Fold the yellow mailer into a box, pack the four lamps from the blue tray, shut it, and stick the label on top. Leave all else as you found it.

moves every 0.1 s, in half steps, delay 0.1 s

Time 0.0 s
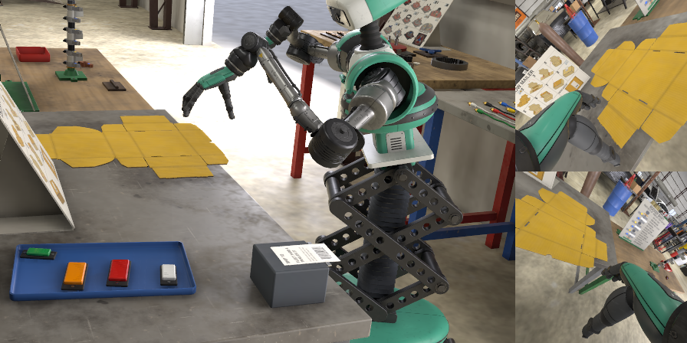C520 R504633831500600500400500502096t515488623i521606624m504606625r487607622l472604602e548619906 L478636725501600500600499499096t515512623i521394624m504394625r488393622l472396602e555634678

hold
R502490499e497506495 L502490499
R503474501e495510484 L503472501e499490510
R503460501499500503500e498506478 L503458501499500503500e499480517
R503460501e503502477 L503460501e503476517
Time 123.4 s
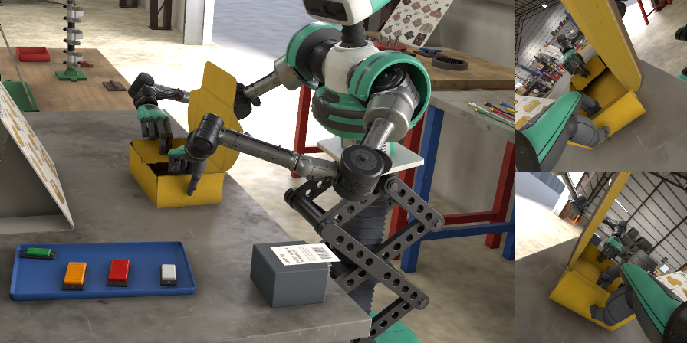C520 R448661715516590459535456417038t515521624i524574625m507574625r490542562l479539557e492647802 L472665662491599512537515408006t516466624i523445625m506445625r489457555l478458551e562634624

hold
hold
R499542491t500503500i500498500m500498500r500499501
R501546483t499500500i500499500m500499500r500500501
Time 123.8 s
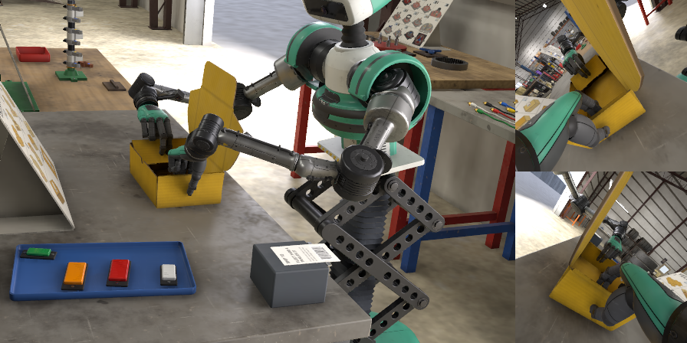C520 R448662715516590459536456417038t515520624i524574625m507574625r490543561l479539557e492647802 L472665662491599512537515408006t516466624i523445625m506445625r489457555l478458551e562634624

R502546480t500499500i500501500m500502500
R503544482i500503500m500503500
R502544485t500502500i500503500m500503500
Rt500503500i500502500
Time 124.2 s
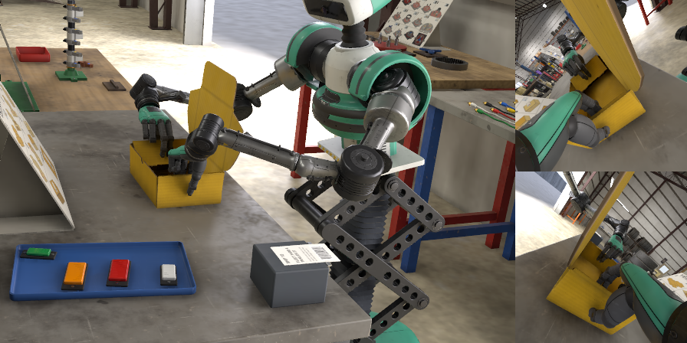C520 R449662713514590459536457417047t515514624i524576625m507576625r490544559l479539557e492647801 L472665662491599512537515408006t516466624i523445625m506446625r489457555l478458551e562634624

Rt500505500
Ri500501500r500498505
Rt500507499
Rt500508499r500498506
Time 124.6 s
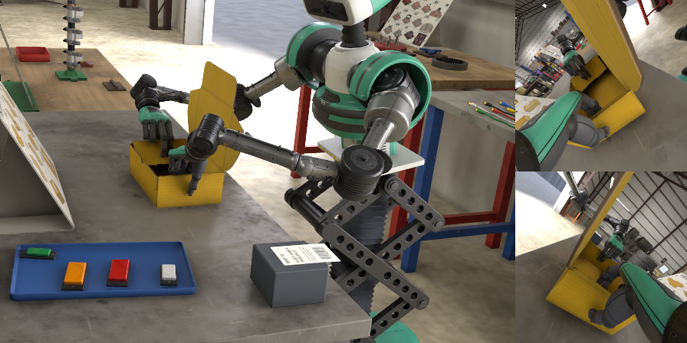C520 R449662712514590459536457417048t515514624i524577625m507577625r490544558l479539557e492648801 L472665662491599512537515408006t516466624i523445625m506446625r489457555l478458551e562634624

R499542494t500503500i500497500m500498500r500496509l500500502
R498532497508500493500t500508500i500496500m499497500r500496508
R496520498517500497500r500497506l500500501
R496508500520498498500t500509499i500497499m500497499r501498504l500501499
R496500500518498499500t500508499i500496499m500496499
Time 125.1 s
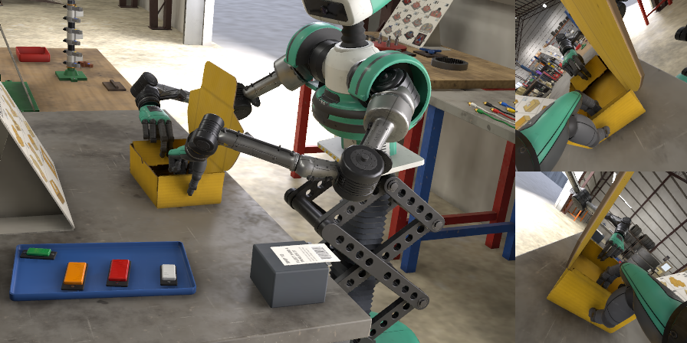C520 R449662713512593466536464414043t515517624i524575626m506575625r490542561l478539559e490645802 L472665662491599512537515408006t516466624i523445625m506446625r489457555l478458551e562634623

R494500501517500501500i500495499m500496499r500499502
R492502502515500502500m500496500l501500499
R492502502514500503500t501504500
R493506504515500505500t501504500i499497500m500496500
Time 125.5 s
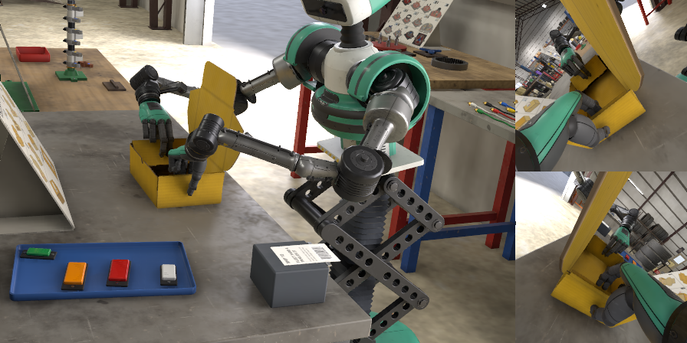C520 R448661715510597477537475411036t515522624i524572625m506573625r490540563l479540557e488643801 L472665662491599512537515408006t516466624i523445625m506446625r489457555l478458551e562634623

R493506504515500505500i499496500m500495499
R491506505515500505500t500503500i500496500m500496499
R491508505511500503500
hold
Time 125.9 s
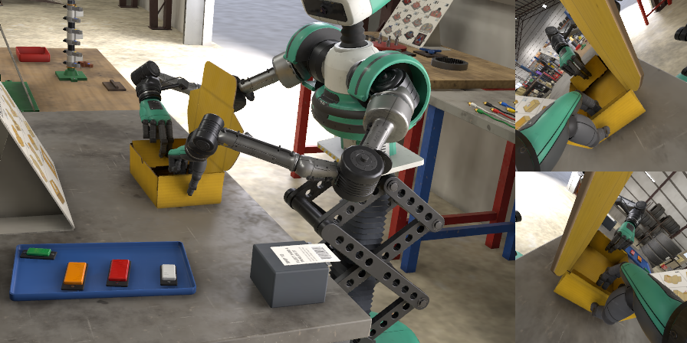C520 R448661716506599487538485409033t516526624i524573625m506574625r490540563l479540557e487640800 L472665662491599512537515408005t516465624i523445625m506446625r489457555l478458551e562634623

Ri499496499
R494504501
hold
R495504499 L495504499500500500500
